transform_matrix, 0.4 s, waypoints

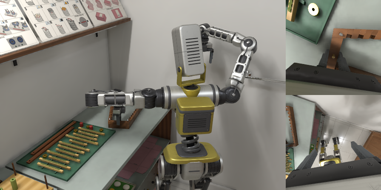R 376 -147 433, 0 0 -100, 0 -100 0, 110. L 323 398 43, 1 1 -100, 97 -23 0, 28. Base. Camera -1227 342 960, 90 -6 -42, -7 -100 -1
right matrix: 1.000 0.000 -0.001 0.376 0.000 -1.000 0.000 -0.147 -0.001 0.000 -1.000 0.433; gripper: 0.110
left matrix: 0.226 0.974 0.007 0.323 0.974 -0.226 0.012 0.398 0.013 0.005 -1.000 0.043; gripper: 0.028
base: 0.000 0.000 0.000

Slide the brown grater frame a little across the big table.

right matrix: 1.000 0.000 0.000 0.376 0.000 -1.000 0.001 -0.147 0.000 -0.001 -1.000 0.433
left matrix: 0.263 0.965 0.006 0.309 0.965 -0.263 0.000 0.379 0.002 0.006 -1.000 0.043; gripper: 0.000
